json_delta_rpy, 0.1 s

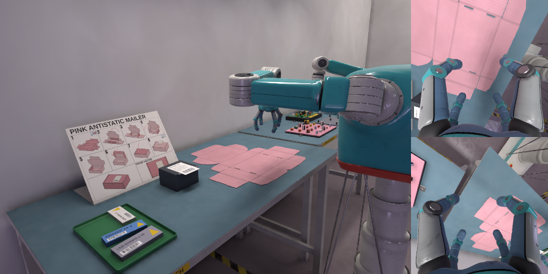R 448 -369 1027, 5 14 -99, 15 98 15, 86, tips 0 -53 123, 47 0 123, 0 47 123, -47 0 123. L 459 47 1000, 11 -9 -99, -44 -90 3, 87, tips 0 53 124, 47 0 124, 0 -47 124, -47 0 123. Base. Camera -169 1026 1282, 69 -67 -27, -71 -71 -5

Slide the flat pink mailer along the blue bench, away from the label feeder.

{"right": {"position": {"x": 23.3, "y": 22.4, "z": -9.4}, "rotation": {"roll": 1.3, "pitch": -0.4, "yaw": -1.7}, "grip": 0.55, "thumb": {"thumb_x": 0.0, "thumb_y": 2.5, "thumb_z": 0.0}, "index": {"index_x": -3.8, "index_y": 0.0, "index_z": 0.0}, "middle": {"middle_x": 0.0, "middle_y": -3.8, "middle_z": 0.0}, "ring": {"ring_x": 3.8, "ring_y": 0.0, "ring_z": 0.0}}, "left": {"position": {"x": 21.0, "y": 18.7, "z": -7.0}, "rotation": {"roll": -0.7, "pitch": -1.5, "yaw": -4.9}, "grip": 0.55, "thumb": {"thumb_x": 0.0, "thumb_y": -3.1, "thumb_z": 0.0}, "index": {"index_x": -3.6, "index_y": 0.0, "index_z": 0.0}, "middle": {"middle_x": 0.0, "middle_y": 3.6, "middle_z": 0.0}, "ring": {"ring_x": 3.6, "ring_y": 0.0, "ring_z": 0.0}}}
